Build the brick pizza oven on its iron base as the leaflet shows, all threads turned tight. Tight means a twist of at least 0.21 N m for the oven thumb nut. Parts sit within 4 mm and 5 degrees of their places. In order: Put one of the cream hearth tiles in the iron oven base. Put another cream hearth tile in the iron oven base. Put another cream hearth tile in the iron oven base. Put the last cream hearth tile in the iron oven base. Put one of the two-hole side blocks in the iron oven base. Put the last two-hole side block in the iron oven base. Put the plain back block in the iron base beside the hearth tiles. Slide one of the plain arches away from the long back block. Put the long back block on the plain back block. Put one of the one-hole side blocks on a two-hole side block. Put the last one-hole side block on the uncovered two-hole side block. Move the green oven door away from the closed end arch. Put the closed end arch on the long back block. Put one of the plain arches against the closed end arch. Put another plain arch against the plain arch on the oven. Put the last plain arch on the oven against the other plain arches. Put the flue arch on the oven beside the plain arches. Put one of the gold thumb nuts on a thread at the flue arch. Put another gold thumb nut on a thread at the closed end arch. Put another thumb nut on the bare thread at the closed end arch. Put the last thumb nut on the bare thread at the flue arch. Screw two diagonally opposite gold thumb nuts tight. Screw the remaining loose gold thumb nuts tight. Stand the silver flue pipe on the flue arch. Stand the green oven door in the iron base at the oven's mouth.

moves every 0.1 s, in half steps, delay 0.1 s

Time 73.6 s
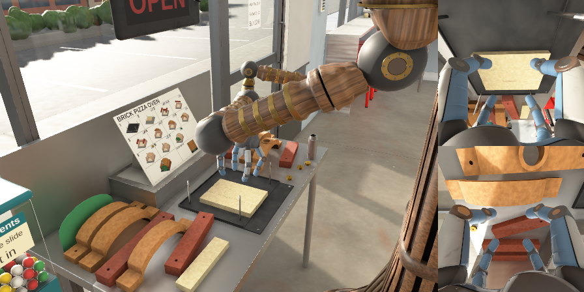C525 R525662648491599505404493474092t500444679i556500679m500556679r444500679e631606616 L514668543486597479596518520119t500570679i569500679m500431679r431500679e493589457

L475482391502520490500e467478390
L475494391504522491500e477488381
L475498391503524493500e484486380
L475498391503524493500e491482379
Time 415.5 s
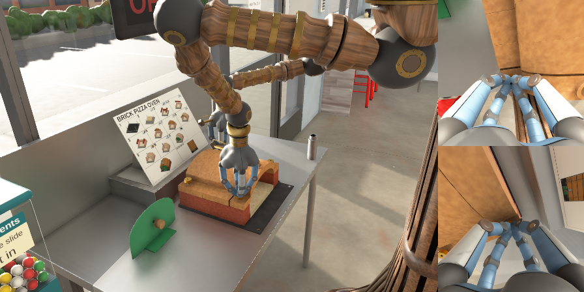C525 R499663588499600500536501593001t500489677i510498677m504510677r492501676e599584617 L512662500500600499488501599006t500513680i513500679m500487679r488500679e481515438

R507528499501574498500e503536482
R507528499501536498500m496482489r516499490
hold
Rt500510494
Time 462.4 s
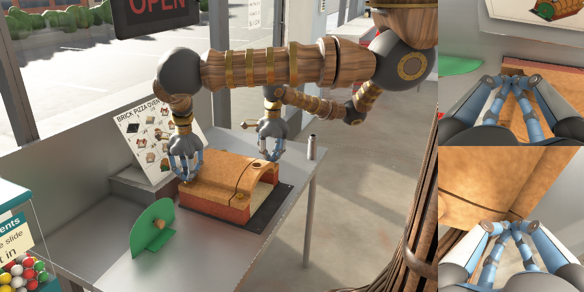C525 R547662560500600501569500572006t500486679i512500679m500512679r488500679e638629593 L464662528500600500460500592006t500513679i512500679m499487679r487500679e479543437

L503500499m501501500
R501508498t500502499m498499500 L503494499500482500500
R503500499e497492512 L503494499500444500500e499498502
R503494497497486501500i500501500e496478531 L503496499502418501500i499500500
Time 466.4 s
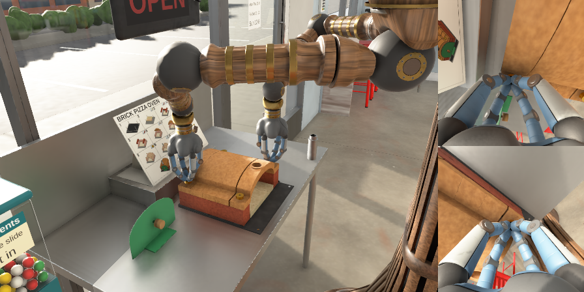C525 R547662560500600500573500432007t500487680i512499679m501513679r488500679e606547632 L465662528499600500591500542006t500513679i512500679m500487679r487500679e479541438

R502514501500598500500e525558502 L503516499500598500500e501518503
R502514501500598500500 L503516499498596499500e501518507
R502514501501596498500i500502500r500501500 L503516499498596499500e501518507
R502514501501596498500 L503516499501596498500e501514503
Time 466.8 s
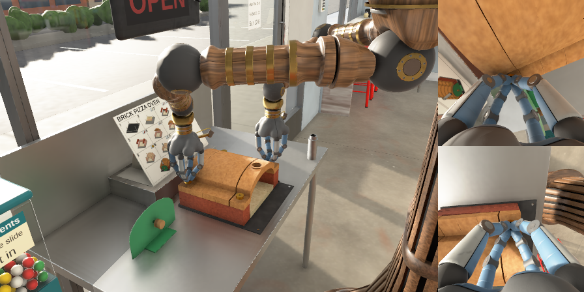C525 R547662559500600500509500400006t500487680i512499679m500512679r488500679e612557633 L464662528499600500596501471006t500513679i512500679m500488679r487500679e479542438

R502514501501598498500m498499500 L503516497501596498500e501516498
R502514501501598498500 L503516497500598500500i500499500e501516503
R504514502501598498500 L503516497500598500500r502499500e501518503
R504514502503596499500 L503516499498596499500e501518507
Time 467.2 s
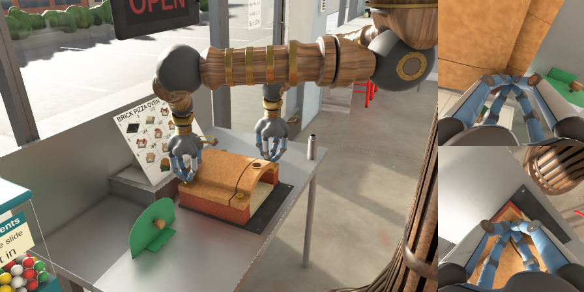C525 R546662560500600499434499425006t500487680i512499679m500512679r488500679e619571631 L464662528500600501544501410005t500513680i512501679m500488679r487501679e479542437

R504514502501596498500 L505516498498596499500i500499500e501518507
R504514502501598498500i500501500 L505516498500598500500r501498500e501514503
R504514500501598498500 L505516498500598500500i500499500e501516503
R504514500501596498500 L505516498500596500500e501516503
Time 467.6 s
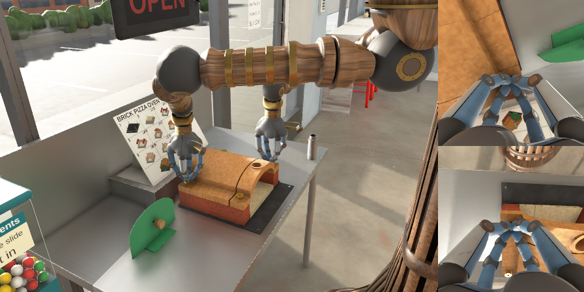C525 R546662560499600500401499488006t500487680i512500679m500513679r488500679e625584628 L464662528500600501473501404006t500513680i513500679m500488679r488501679e479543437

R504514500501596498500 L503516497498596499500e502514505
R504514500499598497500r500501501 L503516497498596499500i499498500e502514505
R503514499499598497500m498498500 L503516497500596500500e501516503
R503514499501596498500 L503516497500598500500e501518503
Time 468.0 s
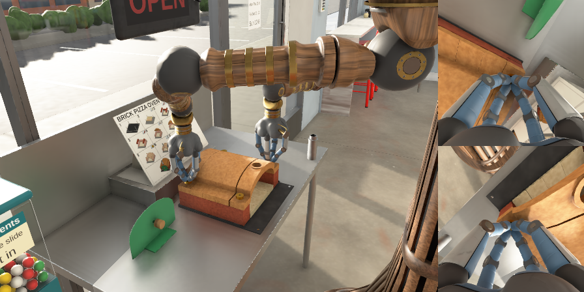C525 R546662560500600500418500557006t500487680i513500679m501513679r488500679e630598622 L464662528500600501416500445006t500513680i513500679m500488679r488501679e479543436

R503514497500596500500 L503516497499598502500e501514507
R503514497498598499500 L503516497499596502500e501514507
R503514497498598499500m497499500 L503516497500596500500r500498500e501516503
R503514497498596499500 L503516497498596499500e501516507
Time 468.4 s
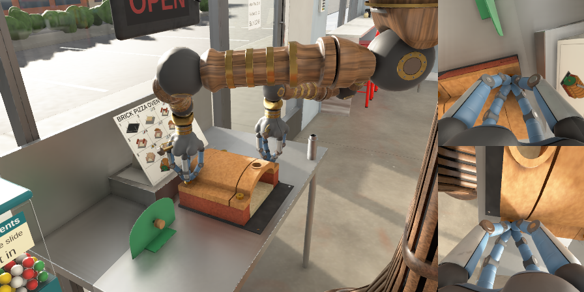C525 R547662560499600500476500597006t500487680i513500679m501512679r488500679e634612612 L465662528500600501401500515006t500513680i513500679m500488679r488500679e479544436

R502514496498596499500 L503516497500598500500e501512507
R501514498500598500500i499500500r499501501 L503516497500598500500r500497500e501512507
R501514498500598500500m496499500 L503516497500596500500e501518503
R501514498498594499500 L503516497500594500500e501518503
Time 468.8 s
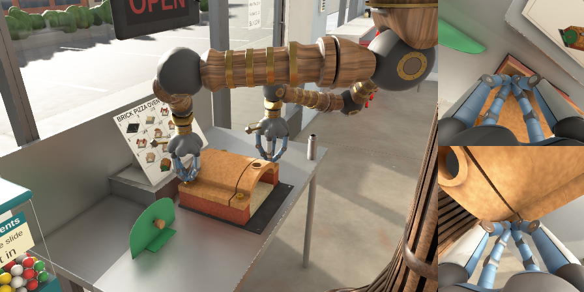C525 R547662560500600500547500588006t500487680i513500679m500512679r488500679e637625599 L465662528500600500436500577006t500513680i513500679m500488679r488500679e479544437

R501516498500564500500r499501500 L502516496500564500500e501514503
R501516498500526500500 L503516499500526500500i499498500e502510501
R501514498500508500500
hold
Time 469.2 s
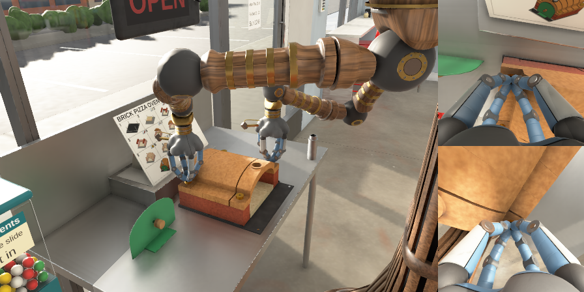C525 R547662560500600500569500572006t500486680i512499679m500512679r487500679e638630593 L465662528500600500460500592006t500513679i512500679m500487679r488500679e479544437

hold
L502504496
L502494496502496501500
R502504496e499494508 L503494499502462501500i499499500r500499500
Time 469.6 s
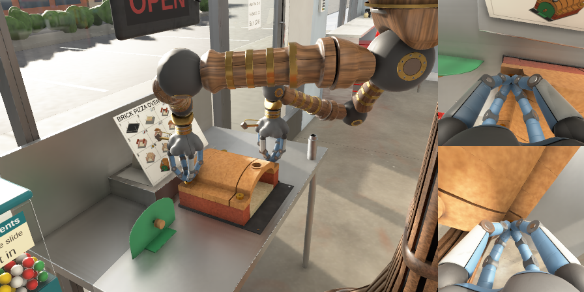C525 R547662560500600500570500572006t500486680i512499679m500512679r487500679e638630593 L465662528500600500458500591006t500513679i513499679m500487679r487499679e479544436

R502494496500498500500m497500500e493484521 L503494499500428500500i499501500r501501500e500498504
R503492497500466500500e492468540 L503496499500412500500
R503494499500428500500m501500499r501500499e492450560 L503496497500408500500
R504496502498408499500 L503498497500408500500
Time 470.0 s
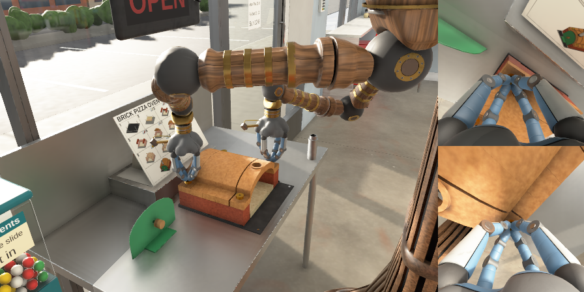C525 R547662560500600501555499584006t500487680i512500679m498513679r486500679e637626598 L464662528500600500418500557006t500513679i513500680m500487679r487500679e479543436

R502498501498404499500m502499500e487434566 L503500499500410500500e501504507
R503500499497402501500m501499500r501500500 L503500499500410500500
R503500499498402499500e483434556 L502500501500408500500e501502509
R501498498498402499500 L503500499500408500500
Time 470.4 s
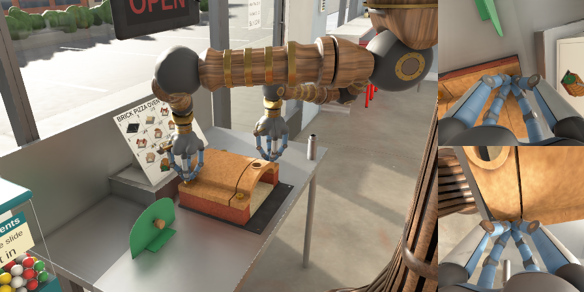C525 R547662560500600501474499597007t500487680i513500679m500513679r487500679e633609615 L465662528500600500402500481006t500513679i513500680m500487679r487500679e479542436

R500498500498402499500e478434545 L501498498500410500500e501502507
R503500499498402499500 L501500498500410500500
R503500499499402502500e480434537 L501500498500408500500e501502507
R501498498499404502500 L503500499500408500500
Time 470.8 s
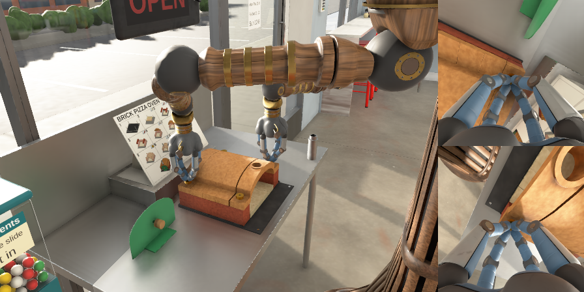C525 R547662560500600500420500560007t500487680i513500679m500513679r487500679e630598622 L465662528500600500431500428006t500513679i513500680m500487679r487500679e479542436

R501498498498404499500 L503498499500410500500e501500507
R501498498498402499500 L501498498500410500500
R502498501500402500500 L501498498500408500500e501504503
R503500499500402500500 L501500498502408501500e501502509
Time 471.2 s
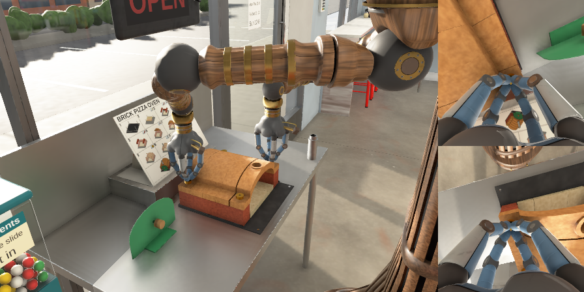C525 R547661560500600500401500489007t500487680i513500679m500513679r487500679e625584628 L465662528500600500494500400006t500513679i513500680m500487679r487500679e479541437

R503500499500402500500 L501498498502408501500
R501498498500402500500e471440512 L503498497501408498500e501502507
R501498498500402500500 L503500497501410498500
R502498501500402500500 L501498498500410500500e501500507
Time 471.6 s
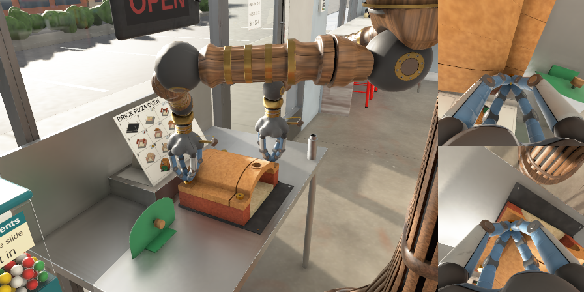C525 R547661560500600500436500423007t500487680i513500679m500513679r487500679e619571632 L465662528500600500560500420006t500513679i513500680m500487679r487500679e479540437

R503500499500402500500 L501500498500408500500
R501498498500402500500 L501498498500408500500e501504509
R501498498500402500500e471450501 L503500499500410500500
R503498499500402500500 L503498499500410500500
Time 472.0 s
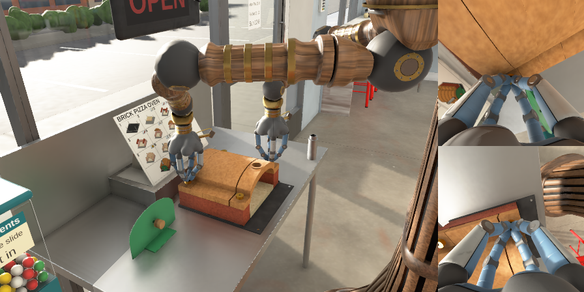C525 R547662560500600500515500401007t500487680i513500679m500513679r487500679e612556633 L465662528500600500599500487006t500513679i513500680m500487679r487500679e479539438

R503498499500404500500 L501498498500408500500e501500507
R503500497500404500500 L502500496502408501500
R501498498500402500500 L503498499502410501500e499498506
R501498498501402498500 L503498499500410500500
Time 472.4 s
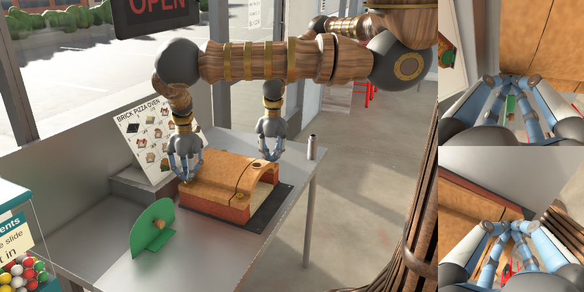C525 R547662560500600500572500431007t500487680i513500679m500513679r487500679e608548632 L465662528500600500588500547006t500513679i513500680m500487679r487500679e479538438

R501498498500402500500e472458490 L503498499500410500500e499500513
R502502501500414500500 L501500498500420500500
R503506499500452500500 L501506498500456500500
R503510499 L503510499500488500500
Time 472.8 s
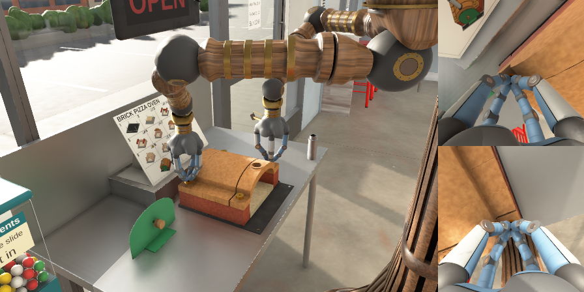C525 R547662560500600500600500491007t500487680i513500679m500513679r487500679e602539630 L464662528500600500545500589006t500513679i513500680m500487679r487500679e479537439

L503508499
L503508499500500500500i500500499
hold
Rr501501500
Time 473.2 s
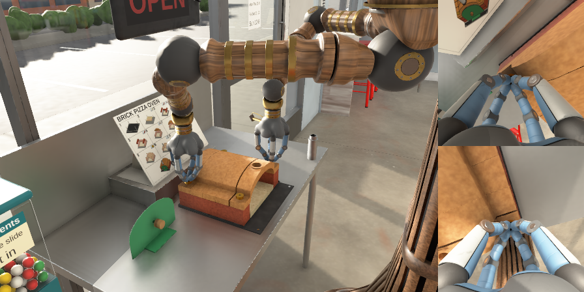C525 R547662560500600500600500493006t500487680i513500679m500513679r487500679e602539630 L465662528500600500543500590006t500513679i513500679m501487679r488499679e479538439

R500506500500512500500 L503508499500514500500m499501499r500501499e500524500
R500508500500548500500 L503510499500548500500i499500500e499540491
R500510500500582500500 L503510499500580500500m499502499e500534489
R500510500500596500500m499499499r501500499 L503512499500592500500e501526498
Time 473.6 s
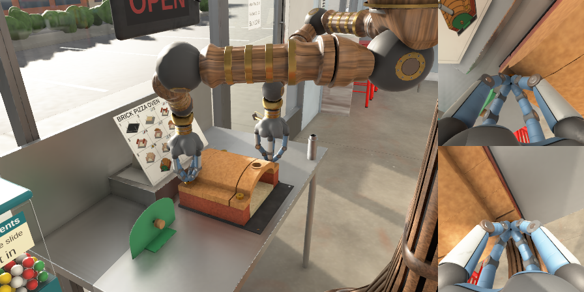C525 R547662560500600500592499461006t500487680i513500679m501513679r487500679e604543631 L464662528500600500570500572006t500513679i513500679m499487679r487500678e479542438

R500512500502598501500 L503514499500594500500r501500500e501518503
R502514501502598501500 L503514499501594498500m501502500e501516503
R500516500500596500500i500501500r502500500 L503516497501594498500r502500500e501516503
R500516500500596500500 L503518497500594500500e501518503
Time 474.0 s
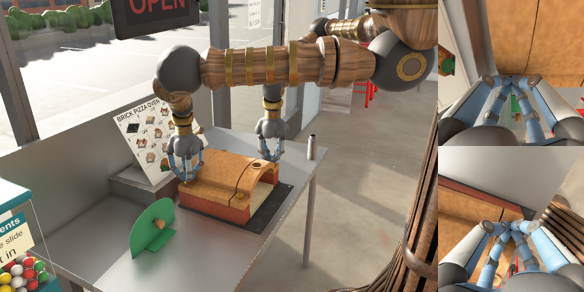C525 R547663560500600500551500414006t500487680i512499679m500513679r487500679e608551632 L464662528500600500598500518006t500513680i512500679m499488679r487501679e479542437

R502518501500598500500 L505520498498594499500e502518505
R502520501500598500500i499501500 L504522500498594499500m501501500e502522505
R502522501500598500500 L503524497498594499500m502501500e502518505
R502524501501596498500m499499500 L503524497499594497500r502499500e501518507
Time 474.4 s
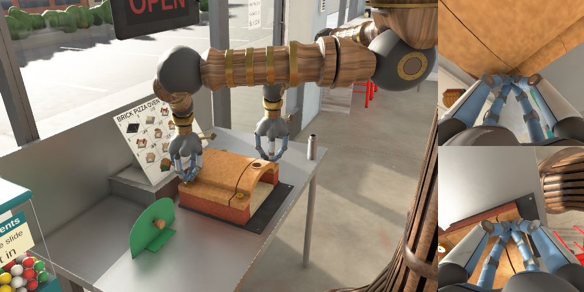C525 R547663560499600500472499404006t500487680i513499679m500513679r488500679e616565632 L464662528499600500582501443006t500514680i512500679m499488679r487501679e479543437

R502524501501596498500 L503526497499594497500e501524507
R502526501501598498500 L503528497500594500500e501526503
R502528501499598497500i499502500r501499500 L503530497500594500500r502498500e501522507
R504528502499598497500 L503530497498594499500t500498498i499500501e502520510
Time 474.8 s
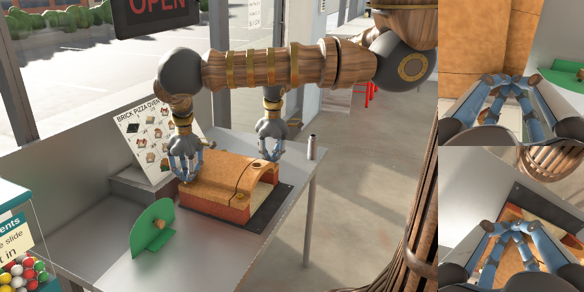C525 R546663560499600500415499447006t500487680i513499679m500512679r488500679e622577630 L464663528499600501525501403006t500514680i513501679m500488679r488501679e479544437

R504528500501598498500m499500500 L503530497498594499500t500497498e502522505
R504528500501596498500i498502500 L503530497498594499500t500498499i499499501m502500500e502520505
R503528499499596497500 L503530497498594499500r501497500e502520505
R503528499499598497500 L502530496500594500500e501516507
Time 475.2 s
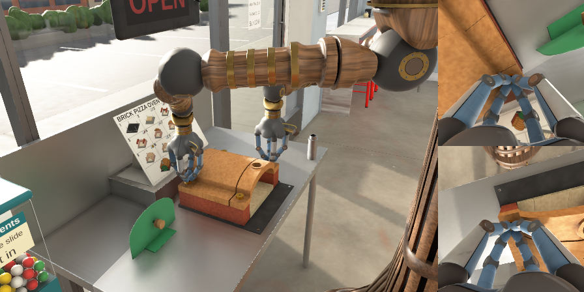C525 R546663560499600500400499508006t500487680i513500679m500513679r488501679e626587627 L465662528500600501465500406006t500514680i512501679m500488679r488501679e479544437

R503528499499586497500r502499500 L502530496500582500500m501499500
R503528499498560499500 L502530496499556502500
R503528499500540500500 L503530497500538500500r501497500
R503528499501534498500 L503530499500534500500m501500500
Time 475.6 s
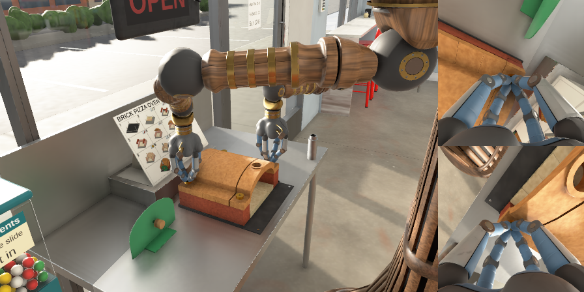C525 R547663560499600500421499561006t500487680i513500679m500513679r488501679e631600620 L465663528500600500421500439006t500513679i512500679m500488679r488501679e479544437

R503528499499534497500i498502500m499499500r502498500 L503530499500534500500m500501500
R503528499499534497500 L503530499500534500500m500501500e501516507
R503528499498536499500 L503530499500536500500e501512507
R503528499500558500500 L503530499500556500500r501497500e501518507
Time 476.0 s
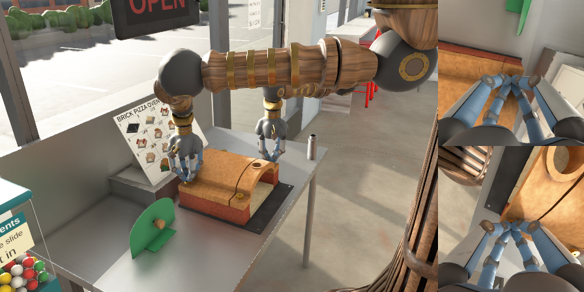C525 R547663560500600500436500577006t500487680i512500679m500513679r488501679e632604618 L465663528500600500410500457006t500513679i512500679m500488679r488500679e479544437

R503528499501584498500 L503530499500580500500e502520501
R503528499499594497500i498502500 L502530496500590500500e502516501
R503528499498596499500 L502530496500594500500r501496500e502516501
R503528499501576498500 L503530499500594500500i499500500e502516501
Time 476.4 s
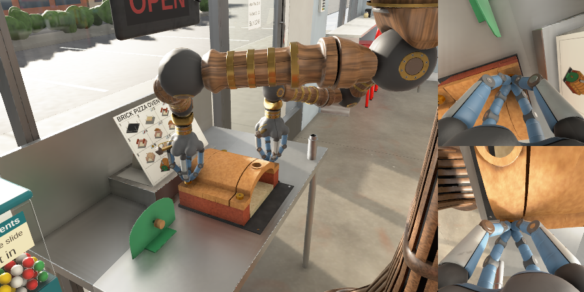C525 R547663560499600500500500600006t500487680i512500679m500512679r488500679e637618606 L465663528500600500403500523006t500513679i512499679m500487679r488500679e479544437

R501528498501538498500r501498500 L503530499500594500500e502518501
L503530499500594500500e502518501
L503530499500594500500e502516501
L503530499500586500500e502516501
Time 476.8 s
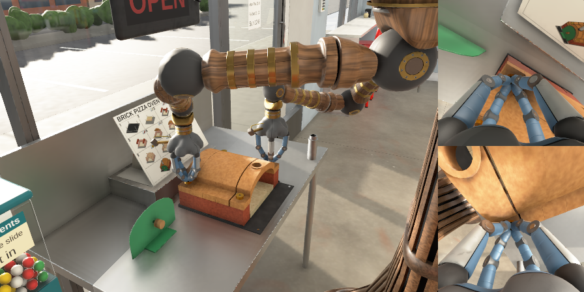C525 R547663560499600500516500599006t500487680i512500679m500512679r488500679e637621603 L465663528500600500434500575006t500513679i512498679m499488679r489501679e479544437

L502530496500552500500i500502500
L502530496i500503501m502500501
L502530496501504498500i500504501m503500501r499495501
Lr499494501
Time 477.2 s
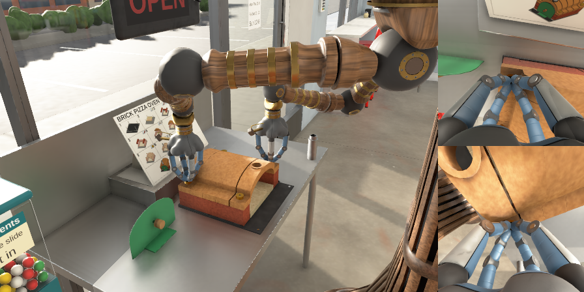C525 R547663560499600500516500599006t500487680i512500679m500512679r488500679e637621603 L465663528499600500460500591006t500513679i511498678m498488678r489501678e479544438

Rr502497500 Li501505501m504500501r499494501
Rm500499500 L502528496
L502520496i502506501m505500501r498494501
L502510496i502506501m506499501
L501502498i502506501r498496501
R503526499 L501494498500494500500r499499500
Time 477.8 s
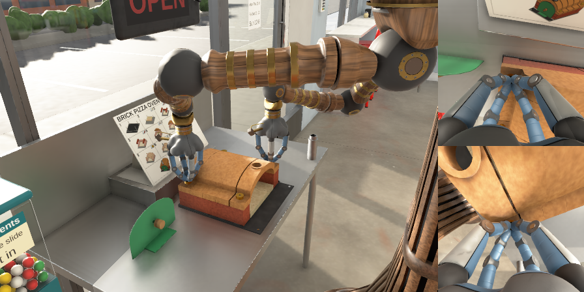C525 R547663560499600500516500599006t500487680i512500679m500512679r488500679e637621603 L465663528500600500460500592005t500513679i512501679m500488679r488500679e479544437

R503520499e501496507 L501494498500460500500i501500500m501499500r500501500e500494500
R503510497e497486516 L503496499502426501500i499498499m498500499
R503502499m501500500e495482517 L503498499500412500500
R503494499i499502500m500500499r501497500e493480517 L503498499500408500500
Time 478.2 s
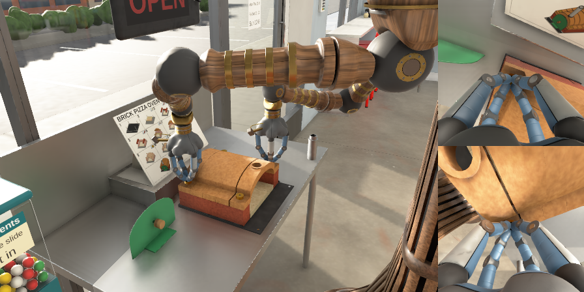C525 R547663560500600500516500599006t500487680i512500679m500513679r488500679e636619606 L465662528500600500428500570007t500513679i513501679m501487679r487499679e479543436

R503492499500472500500i500500499m500499500r501499500e490466528 L503498499500408500500
R503494497500432500500r500501499e485448546 L503498497500408500500
R503500497500410500500 L503500497500408500500
R501500498498404499500m500499499e481436549 L503502499500408500500e501508507
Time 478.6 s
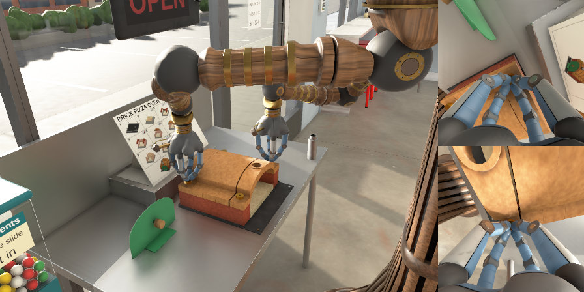C525 R547661560500600501482499598007t500487680i513500679m500513680r488500679e633609615 L465661528500600500400500506007t500513679i513500679m501487679r487500679e478542436

R500500500498404499500 L500502500500410500500
R502500501498404499500e479436539 L500500500500410500500e501504509
R503500499498404499500 L503500499500408500500
R503500499500404500500e476438531 L503500499500408500500e501502509
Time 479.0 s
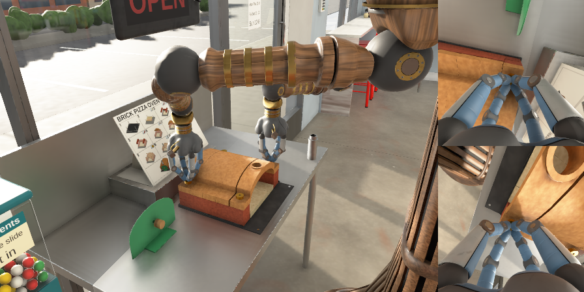C525 R547661560500600500420500560007t500487680i513500679m500513679r487500679e629595624 L464662528500600500420500440007t500513679i513500679m501487679r487500679e479542436

R501500498499404502500 L502502496500410500500
R501500498498410499500e482460516 L501500498500414500500e501502507
R503500499498416499500 L503500499500420500500
R501500498500416500500 L503498499500420500500e501500507
